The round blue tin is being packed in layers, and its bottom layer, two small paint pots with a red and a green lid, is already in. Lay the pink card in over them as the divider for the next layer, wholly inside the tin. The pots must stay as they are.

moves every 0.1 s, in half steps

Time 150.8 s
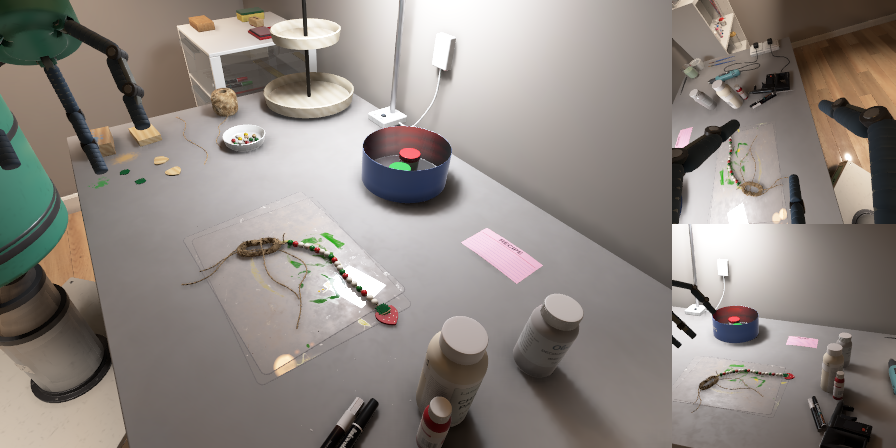C542 R430560345540571443445469423128e329401395

hold
R510502502502500500500
R524506505504500500500
R544516511514500502500
R560530517532498507500
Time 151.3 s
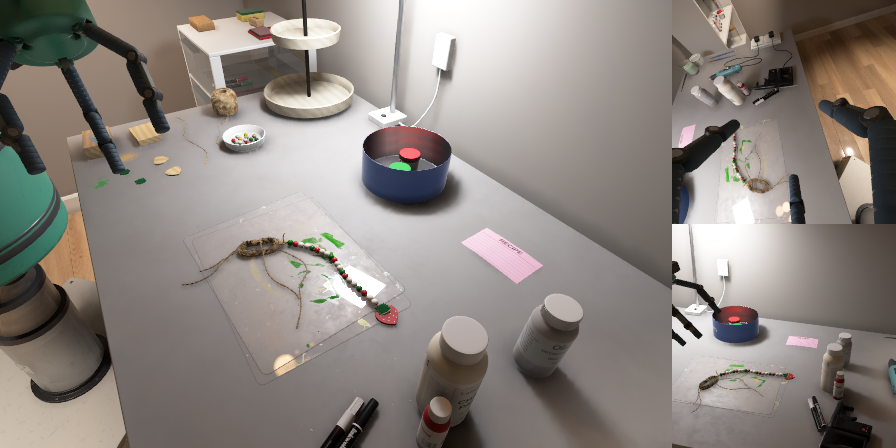C542 R436562347540575448445474421128e334401394

R562532517538498507500e566488482
R548526515532498505500
R534518513526498505500
R530520511524498505500e551488479
R530520509524498503500
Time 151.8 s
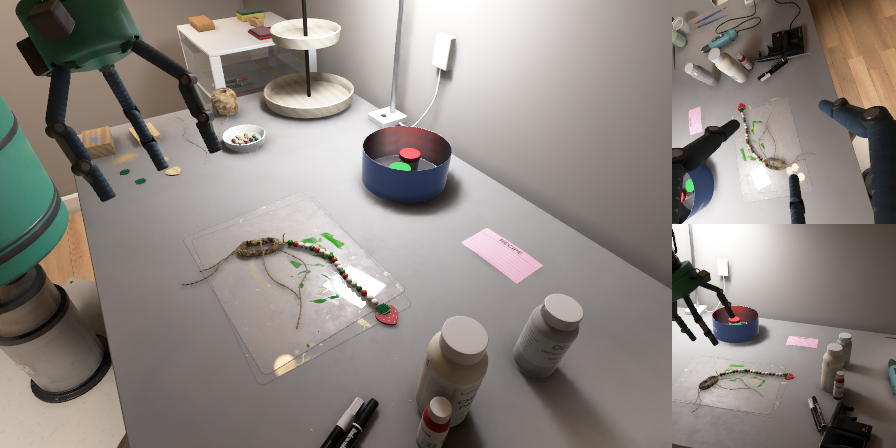C542 R446569350535588468447491416128e350398389

R522512509518500500500
R520510504512500502500
R516508504508500502500
R512504504506500500500
R514506504506500500500
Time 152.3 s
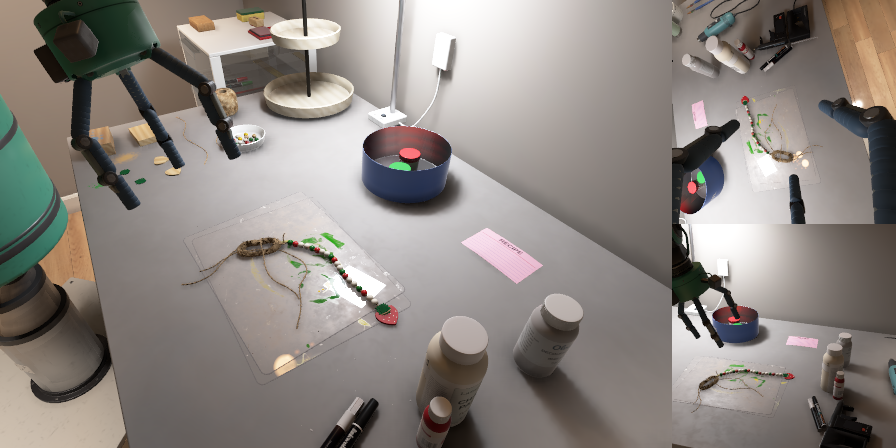C542 R451571351534591478447499415128e361395385

R512506504508500500500e520500490
R514508504508500500500
R514504504506500500500
R516504506506500500500
R514508504508500500500
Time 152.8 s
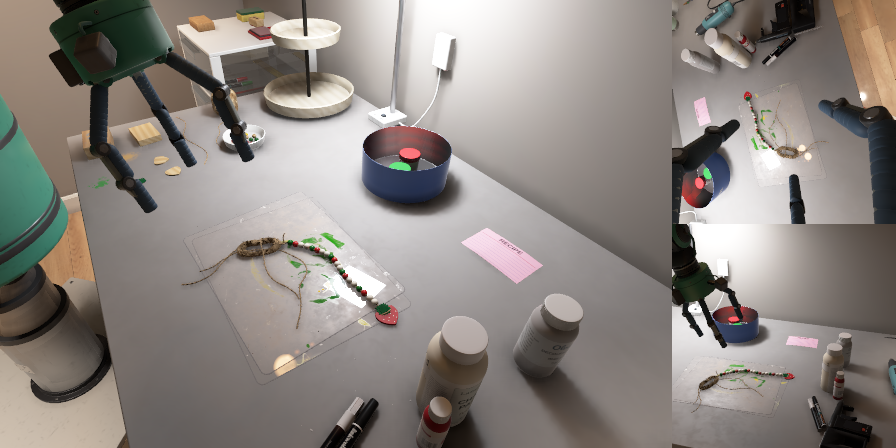C542 R455573353534593483447504415128e367394383

R512510502508500502500
R512508502506500502500
R514504504506500500500
R534510509508500498500
R572518518508504496500
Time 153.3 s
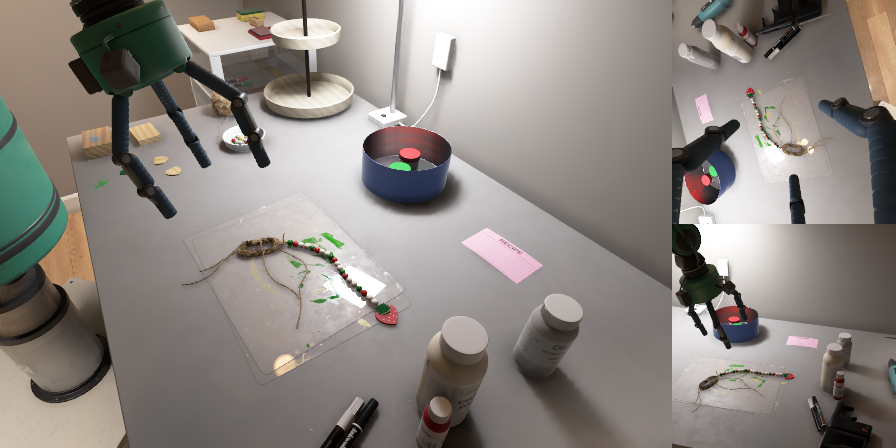C542 R461576354533594490446510416128e374395380

R601524524508508496497
R609524527508508496500
R607524527506508494500
R609522529506508494496
R609520531506508494500
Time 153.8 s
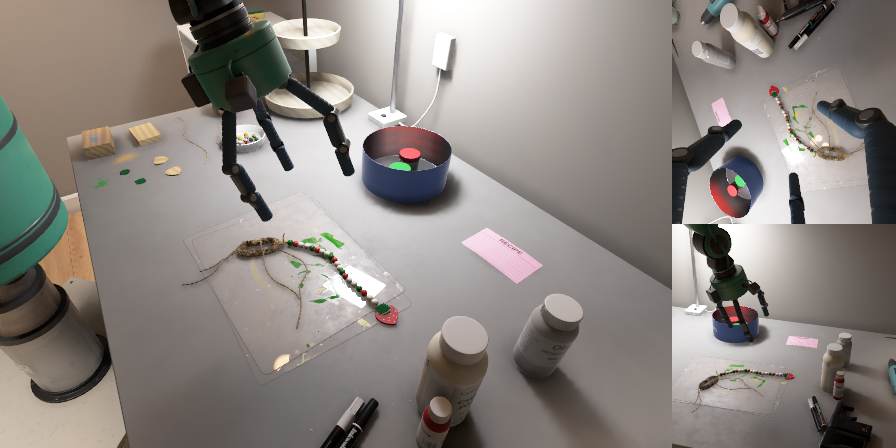C542 R486581360535593492441516421124e393405380

R609520529506508494500
R609520527506508494500
R609518529506508494500
R609516527506508494497
R609516527506508494500
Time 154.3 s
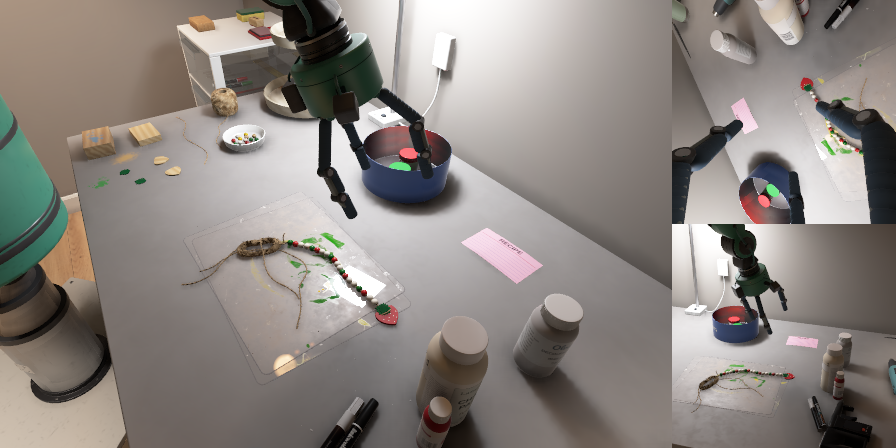C542 R517587368538592495435522427121e410416383

R609516527506508494500
R609518527506508494500
R607520527506508494500
R607524527506508494500
R605530525506510494500
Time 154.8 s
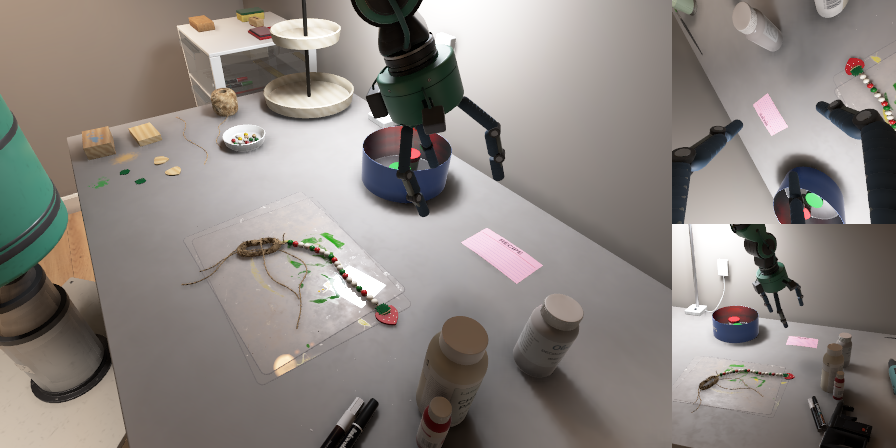C542 R545593375540592497431528434121e426431385

R603540524506510494500
R597552522506508500500
R588564520506508510500
R574570518505508522500
R554570513505506530500
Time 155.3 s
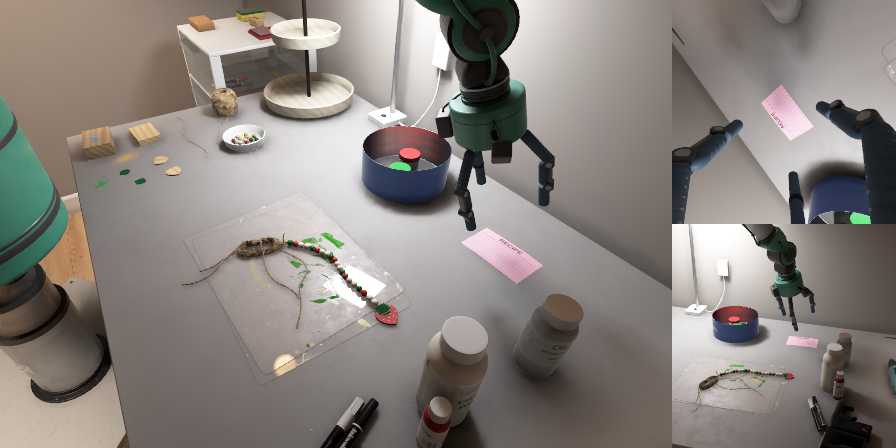C542 R566606380532595498424525440121e444455388

R542566511503504534500
R536564509503504532500
R532562509503504528500
R528562507501504526500
R524550507502502518500
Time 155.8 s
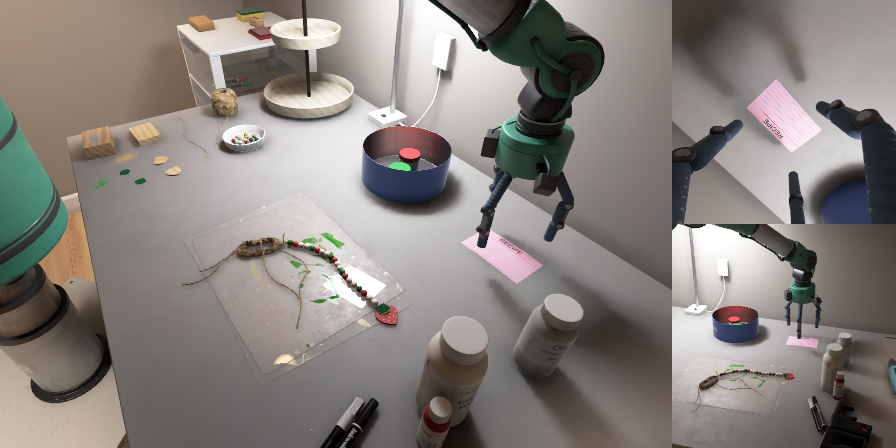C542 R576624383502600500417501444121e458491388

R518536506500500508500
R510518500
R506508500
R504506500500500500500
hold
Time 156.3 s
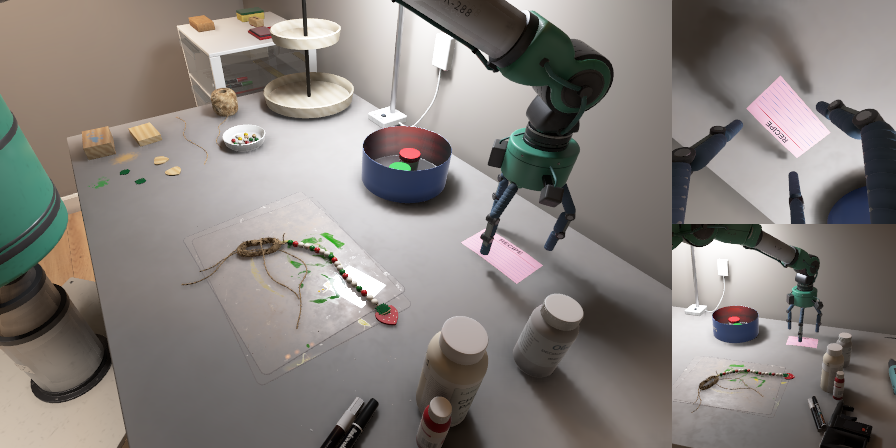C542 R578628383500600500417500444121e461504389

hold
hold
R500506498
R502514496
R502524494
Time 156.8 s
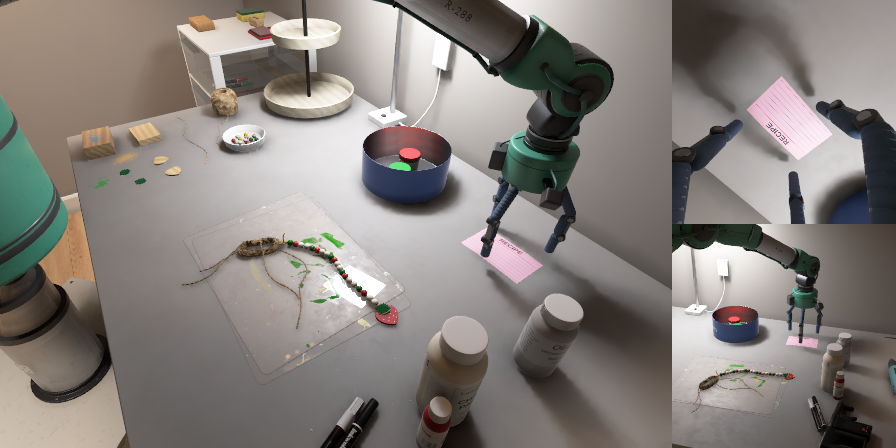C542 R578630383500600500417500444121e461505389

R504526496502502498500
R502524498
R502518498
R500514500
R500512500500500500474
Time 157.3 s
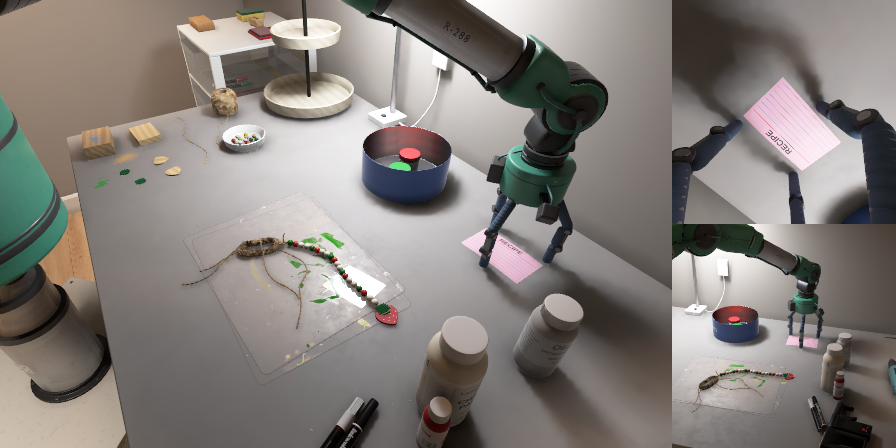C542 R579635382500600501417501444121e462510388

R500506500
R500508500
R500506500
hold
R500510500
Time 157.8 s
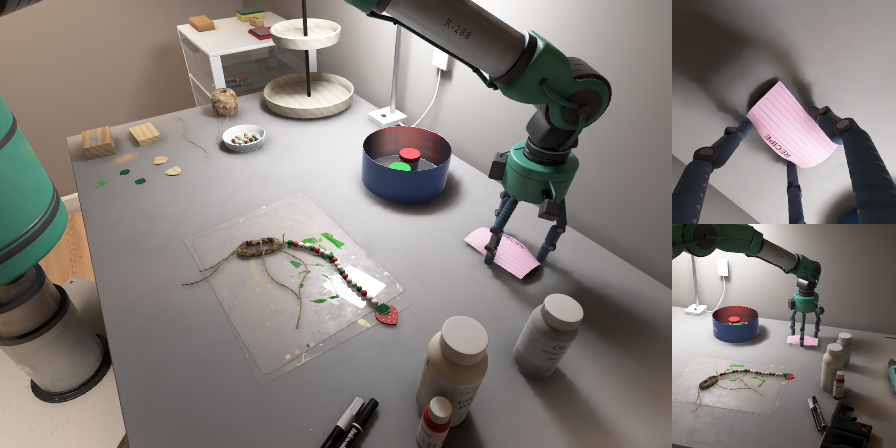C542 R579634382500600500417500444097e462511388

R498514502
R498510502
R498506502500498498497
R498492502
R498476502
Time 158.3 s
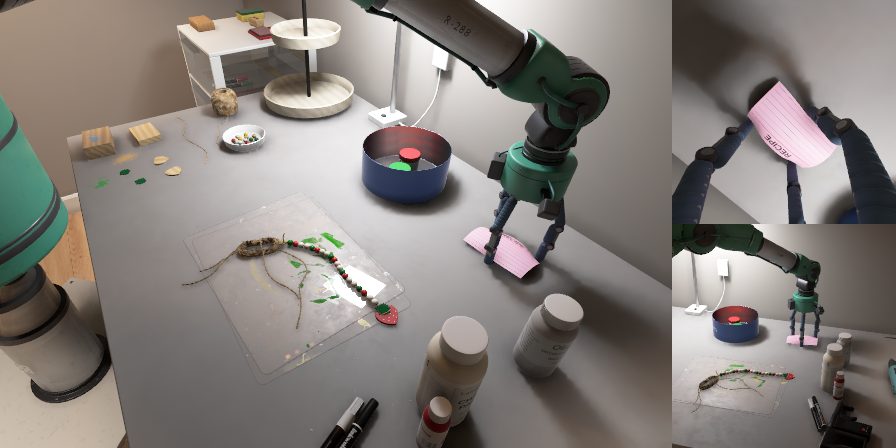C542 R579633382500600500417500444094e462509388

R500462500
R500458500
R500476500
hold
hold
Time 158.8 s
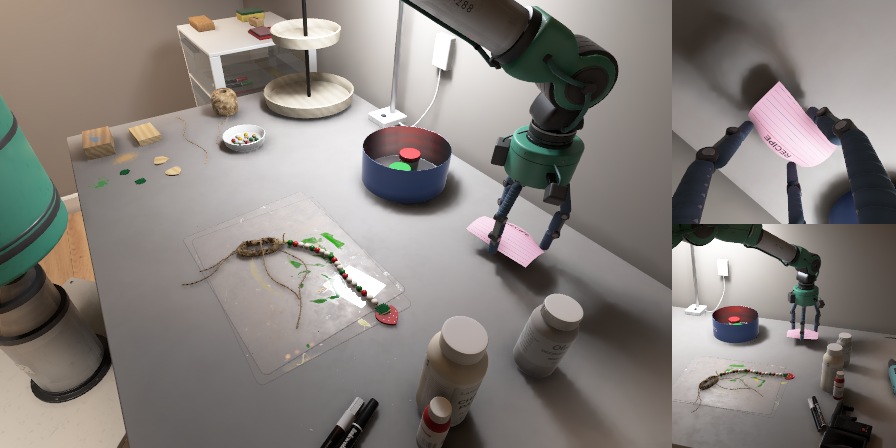C542 R579627382501600500417501444094e461503388

hold
hold
R494480508500506498500
R488460518500512494500
R485442528500518486500
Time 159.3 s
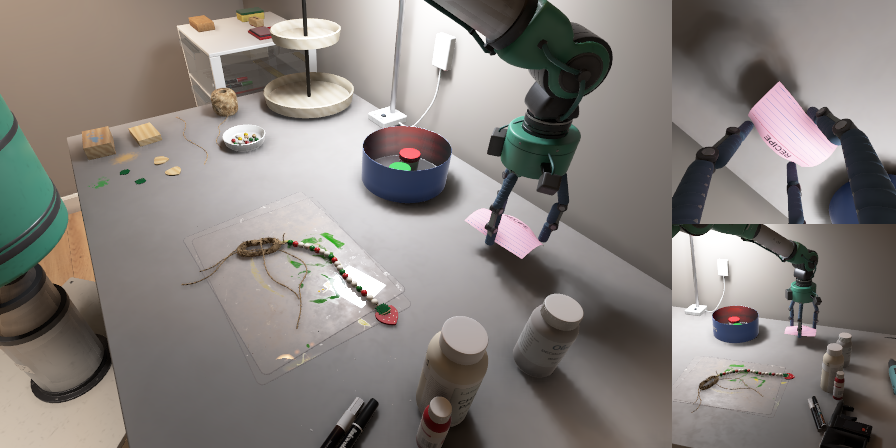C542 R578623384503600500415502447094e460496389

R483442530501520478500
R481442532503524474500
R477436539505526468500
R473440545507528466500
R463450559511530466500
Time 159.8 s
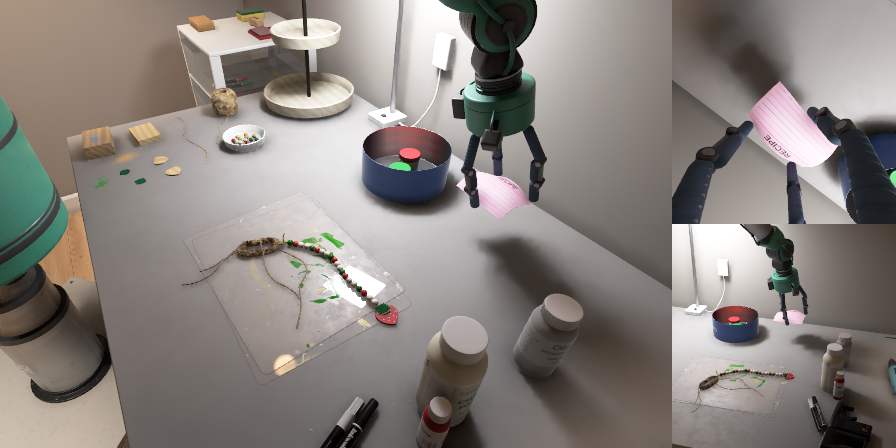C542 R572607395531595500409529470094e448463394

R456456569515534470500
R448476581520536480500
R442488587522538493500
R442498587524538501500
R440500591524538505500
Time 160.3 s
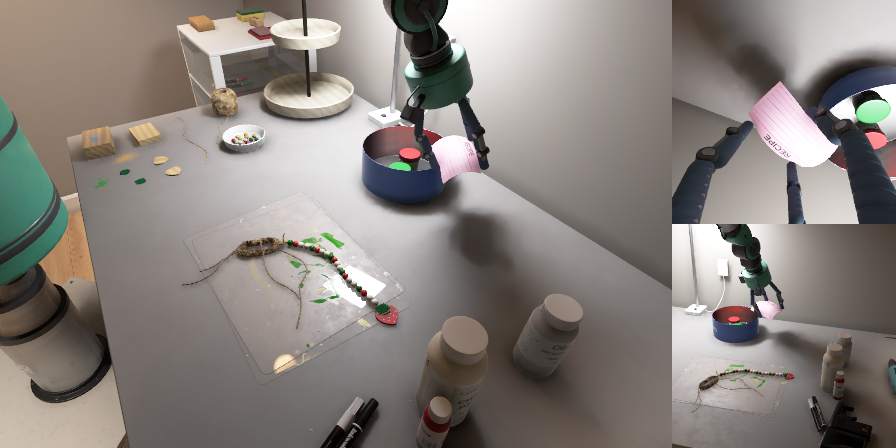C542 R557603416543590504410542508094e437445404

R440498591524540509500
R440498589522540511500
R440500587520536512500
R442502583518532512500
R458502565514522510500
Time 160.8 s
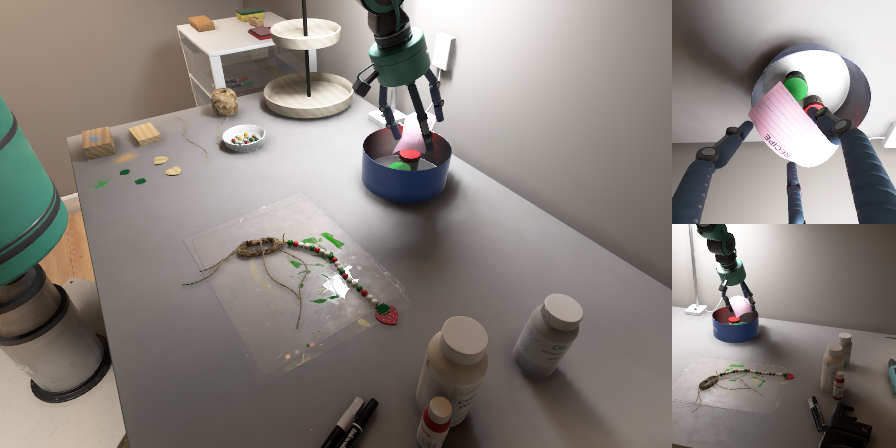C542 R542603438536593506415530543094e431439415

R473500541508512506500
R486502518
R492500510
hold
hold
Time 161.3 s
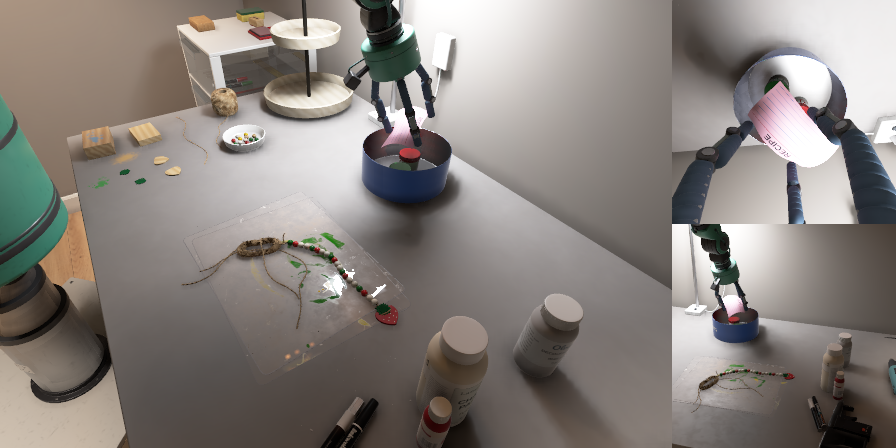C542 R539603442535593507416528547094e430438418

hold
R502514500500498508500
R504530500498498518500
R506548500495500526500
R506554502493500530500
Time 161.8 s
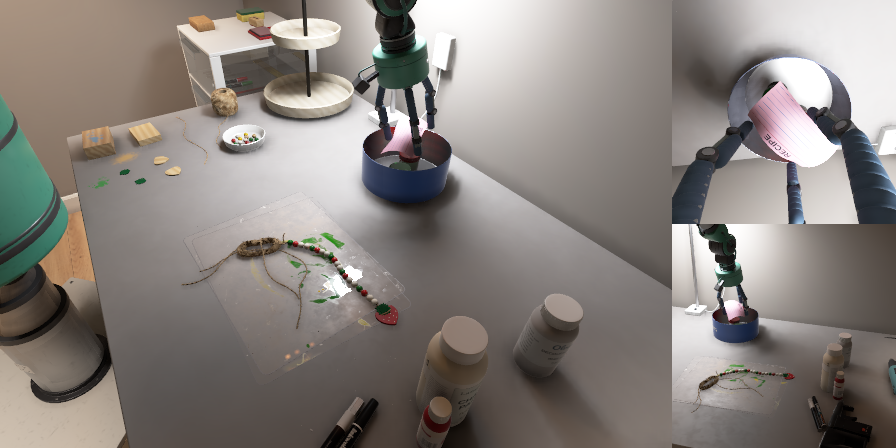C542 R540610442522597505413517545094e435445419

R504558502493500532500
R504560500493500530500
R502546500493500524500
R500530500496500516500
R500516502498500508500
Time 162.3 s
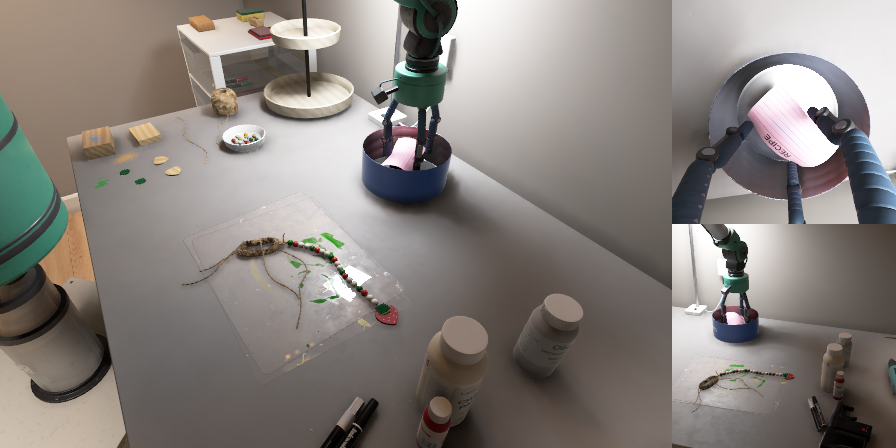C542 R540621443501600500411501545094e445463422

R498510500500500502521
R500504500
hold
hold
hold
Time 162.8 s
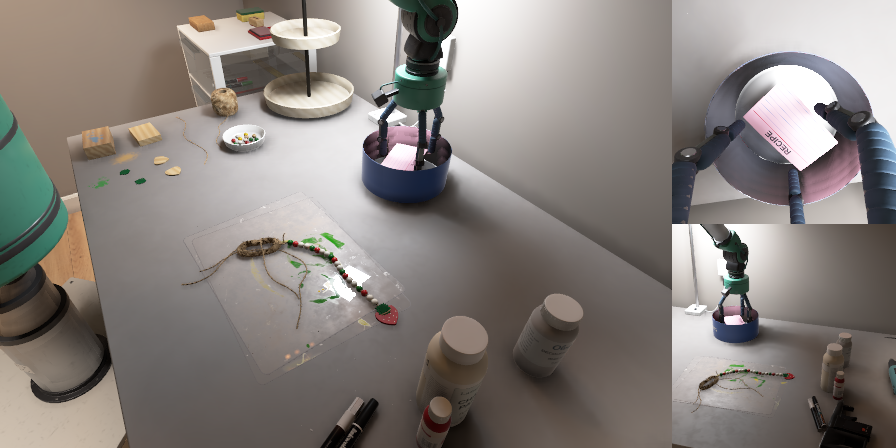C542 R540623442500600500411500545116e446464422

hold
hold
hold
hold
R500490500500500498500
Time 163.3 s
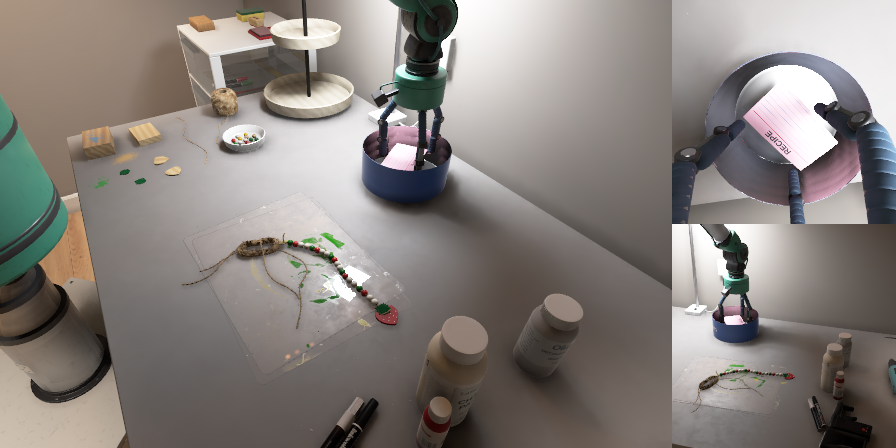C542 R540622442500600500411500545116e446464422

R500480500500500494500
R498464500502500484500
R496458500507500474500
R496450500509500468500
R496448498507500466500
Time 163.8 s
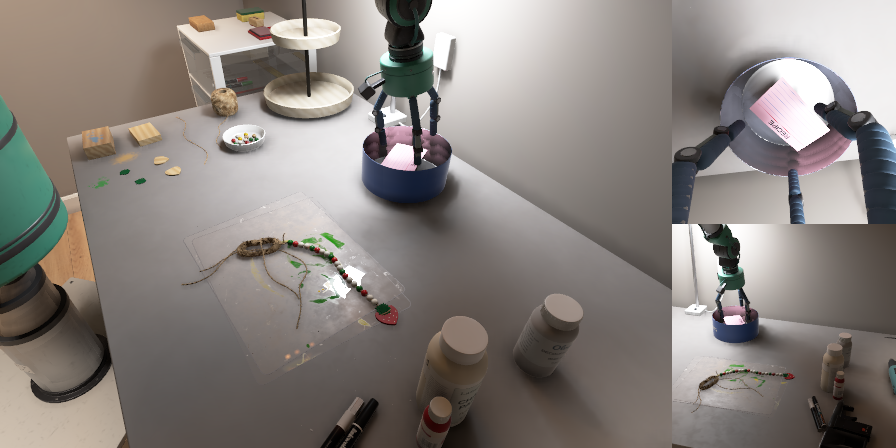C542 R540613442520598505412515545116e439451420

R492448498507500468500
R480446498507500472513
R458460491504500484500
R436472486500500494500
R422484482500500498500
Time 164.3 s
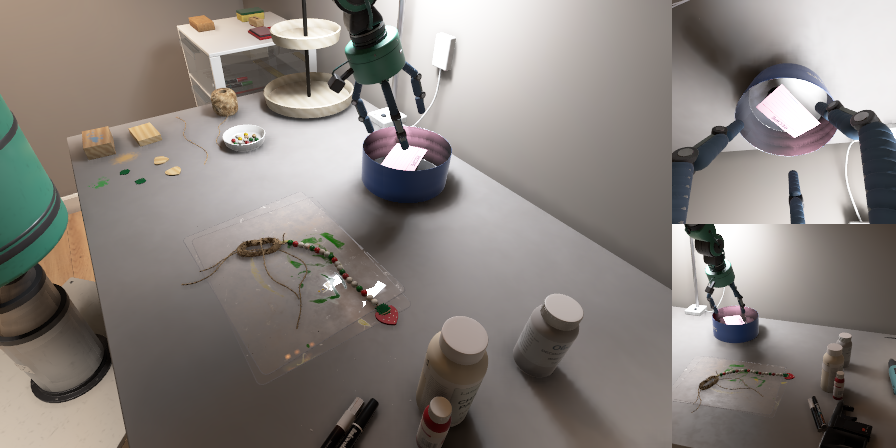C542 R530602440536593508416529546126e427435418

R420488482
R422492482
R428494484
R446494489
R466496491
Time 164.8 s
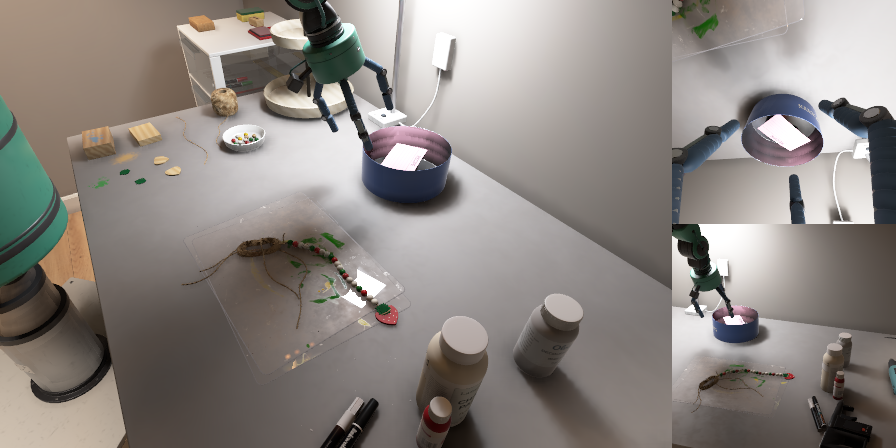C542 R512600436537593508416529546128e417425415

R484500496
hold
hold
hold
hold
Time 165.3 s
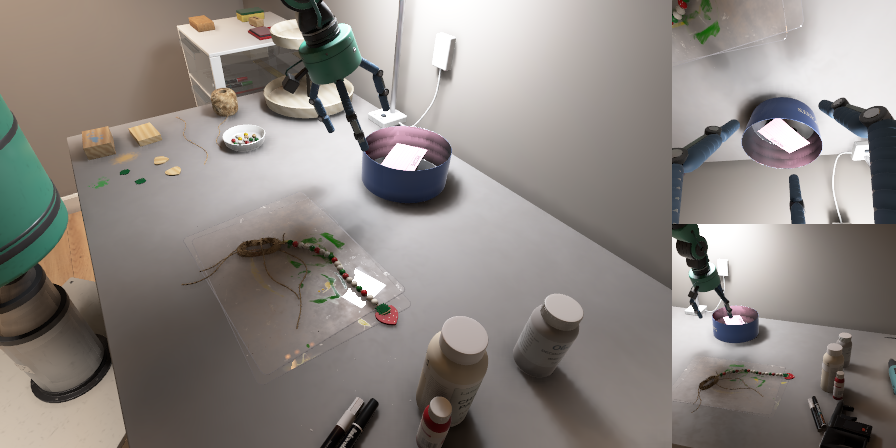C542 R511601436536593508416529546128e417425415

hold
hold
hold
hold
hold
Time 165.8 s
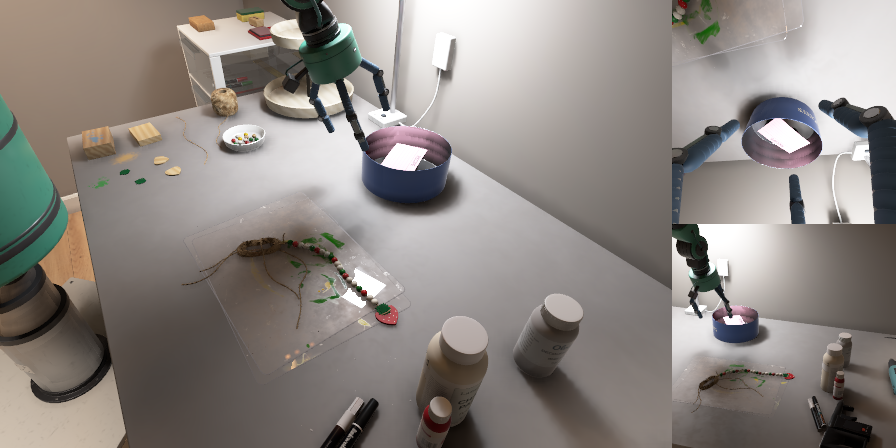C542 R511601436536593508416528546128e417425415

done
